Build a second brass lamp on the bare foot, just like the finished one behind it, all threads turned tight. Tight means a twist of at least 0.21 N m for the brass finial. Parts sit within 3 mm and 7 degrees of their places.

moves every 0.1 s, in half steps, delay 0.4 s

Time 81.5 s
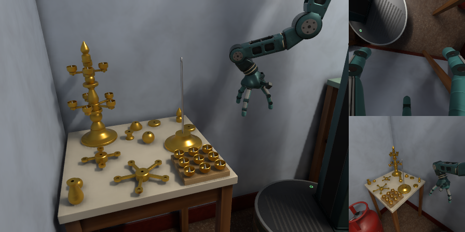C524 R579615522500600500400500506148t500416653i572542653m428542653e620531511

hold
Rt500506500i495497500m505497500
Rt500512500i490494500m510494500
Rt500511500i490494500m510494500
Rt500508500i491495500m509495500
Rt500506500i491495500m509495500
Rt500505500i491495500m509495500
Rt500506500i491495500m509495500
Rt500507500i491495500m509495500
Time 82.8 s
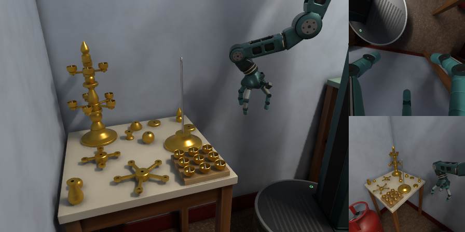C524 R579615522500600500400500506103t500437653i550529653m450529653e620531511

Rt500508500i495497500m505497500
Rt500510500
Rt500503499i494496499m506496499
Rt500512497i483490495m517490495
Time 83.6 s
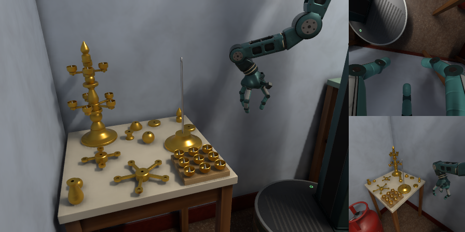C524 R579615522500600500400500506060t500457652i531518651m469518651e620531511

hold
R504500503
R519506511499494504500
R540510519497488506500
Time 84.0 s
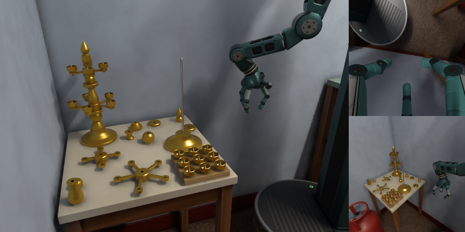C524 R579615522500600500400500506067t500458652i536521653m464521653e620531511

R568512533497480506500
R593508543497474506500
R609502547500472502500
R611496547502474498500
R600492539504476497500
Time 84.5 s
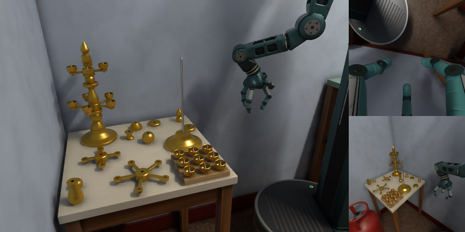C524 R584617525497600499400497501067t500458652i536521653m464521653e629533510

R587492532505480495500
R563492524505486495500
R542494518505490495500
R521496509
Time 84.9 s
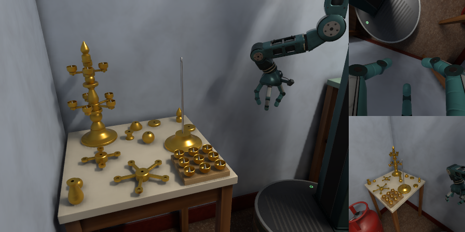C524 R606617534497600497402496482067t500458652i536521653m464521653e646533503

hold
hold
hold
R498502500
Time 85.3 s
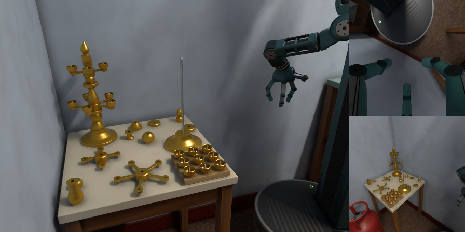C524 R618615538500600499404500472067t500458652i536521653m464521653e651532499

R500508500e500506500
R500514500e502516500
R500522500e502524498
R500530500e502532500
R500538500e500538500
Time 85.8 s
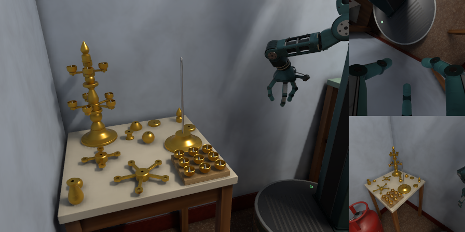C524 R618616538500600500404500472067t500458652i536521653m464521653e651533499

R500544500e500542500
R498550500e498544502
R498556500e498544502
R500550500e498544502
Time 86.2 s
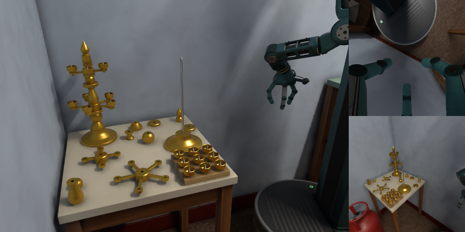C524 R618622538500600500404500472067t500458652i536521653m464521653e651539499

R500542500e502542498
R500540500e502542498
R500542500e502542498
R500544500e500542500
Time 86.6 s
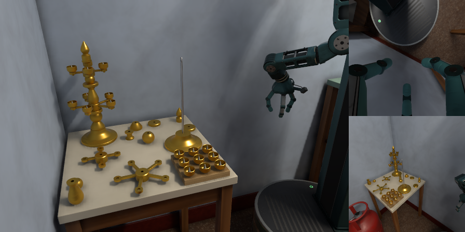C524 R618632538500600500404500472067t500458652i536521653m464521653e650548499

R500542500e500542500
R500542500e500542500
R500542500e502542498
R500542500e502544498
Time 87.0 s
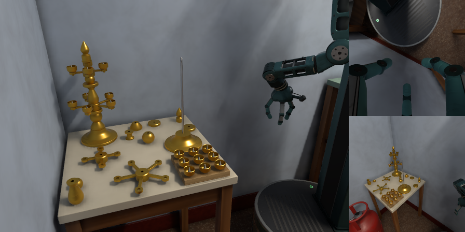C524 R618642538500600500404500472067t500458652i536521653m464521653e650557499

R500542500e502544498
R500542500e502544498
R500544500e500544500
R500544500e500544500
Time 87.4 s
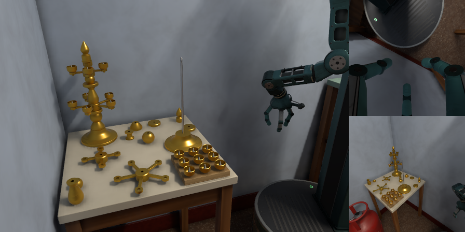C524 R618650538500600500404500472067t500458652i536521653m464521653e650566499

R500546500e500544500
R500544500e500544500
R500544500e500544500
R500542500e502544498
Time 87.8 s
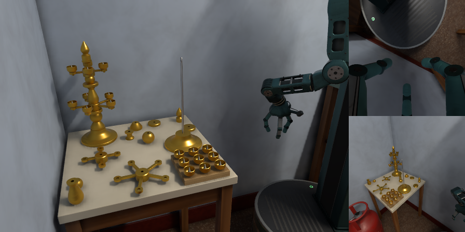C524 R618659538500600500404500472067t500458652i536521653m464521653e650575499

R500544500e502544498
R500544500e500544500
R500544500e500544500
R500546502e500544500
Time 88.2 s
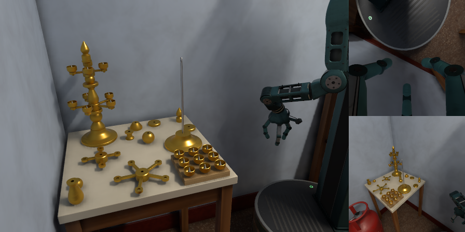C524 R618668538500600500404500472067t500458652i536521653m464521653e650584499

R500544500e500544500
R500542500e502544500
R500544500e502544500
R500542500e502544498
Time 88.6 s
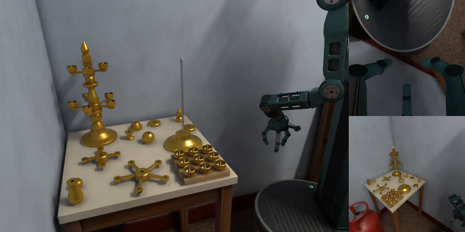C524 R618677538500600500404500472067t500458652i536521653m464521653e650594499

R500544500e500544500
R500544500e500544500
R500542500e502544498
R500532500e504544497
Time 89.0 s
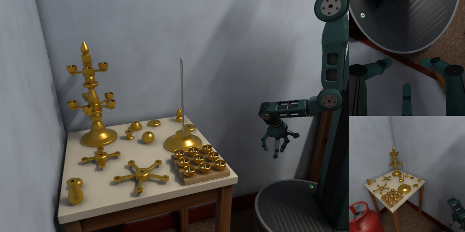C524 R618687538500600500404500472067t500458652i536521653m464521653e650603499

R500524500e504534497
R500516500e502520498
R500510500e500508500
hold
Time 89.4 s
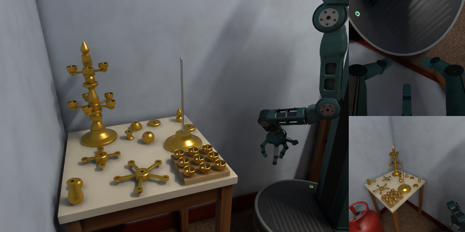C524 R618696538500600500404500472067t500458652i536521653m464521653e651612499

R500502500
hold
hold
B500500502
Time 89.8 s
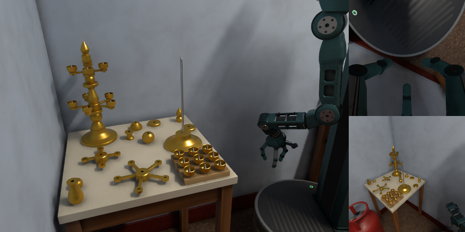C524 R618698538500600500404500472067t500458652i536521653m464521653e651615499

B500500512
B500500529
B500500547
R498500500500498500500 B500500560
B500500567
B500500569
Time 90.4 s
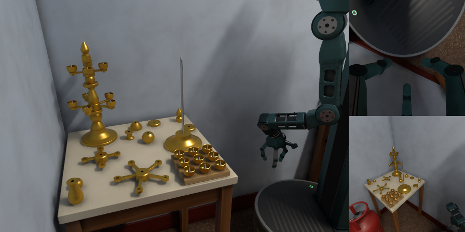C524 R617698538500600500405500470067t500458652i536521653m464521653e651615499

B500500565
B500500555
B500500540
B500500522
